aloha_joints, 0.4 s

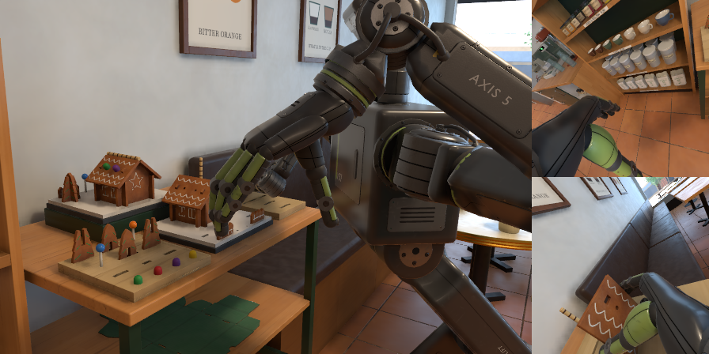R joints 40 101 -92 125 -2 -100 -137, 257 -641 890, 73 -65 -22, -67 -75 0, 96, tips 14 -10 124, 24 103 125, 6 101 125, -10 40 66, -21 39 60. L joints 99 101 -57 127 98 -92 28, 304 399 1086, 0 0 -100, -100 0 0, 96, tips 15 12 123, 21 -106 124, 4 -106 125, -13 -107 122, -28 -104 102. Torso joints 349. Base. Camera 382 860 1236, -14 -97 -22, -99 13 2
[1.732, 1.765, -0.987, 2.224, 1.707, -1.601, 0.488, 1.00, 0.015, 0.012, 0.123, 0.021, -0.106, 0.124, 0.004, -0.106, 0.125, -0.013, -0.107, 0.122, -0.028, -0.104, 0.102, 0.691, 1.758, -1.607, 2.177, -0.043, -1.737, -2.391, 1.00, 0.014, -0.010, 0.124, 0.024, 0.103, 0.125, 0.006, 0.101, 0.125, -0.010, 0.040, 0.066, -0.021, 0.039, 0.060, 0.349, 0.000, 0.000, 0.000]

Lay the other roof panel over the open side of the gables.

[1.732, 1.765, -0.987, 2.224, 1.707, -1.601, 0.488, 1.00, 0.015, 0.012, 0.123, 0.021, -0.106, 0.124, 0.004, -0.106, 0.125, -0.013, -0.107, 0.122, -0.028, -0.104, 0.102, 0.691, 1.759, -1.607, 2.177, -0.043, -1.737, -2.391, 0.81, 0.015, 0.009, 0.127, 0.024, 0.095, 0.127, 0.006, 0.094, 0.126, -0.010, 0.040, 0.063, -0.021, 0.039, 0.058, 0.349, 0.000, 0.000, 0.000]
